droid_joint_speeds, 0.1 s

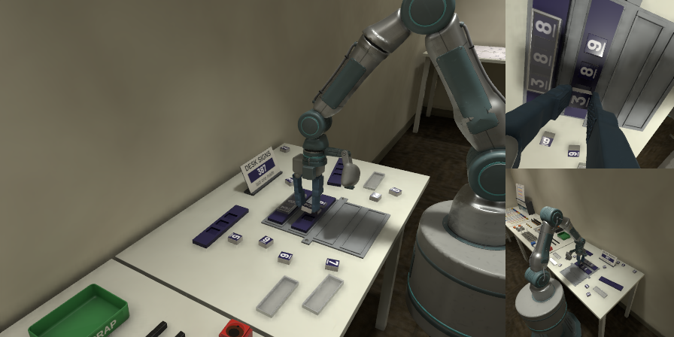R joints -14 25 122 7 36 -86, 441 121 58, -8 6 -99, -99 -7 8, 30. Torso joints 75. Base. Camera -32 1035 678, 54 -72 -44, -80 -60 -1

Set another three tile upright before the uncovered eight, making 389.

[-0.03, 0.08, 0.03, 0.03, -0.11, 0.00, 0.77, 0.000, 0.000, 0.000, 0.00]
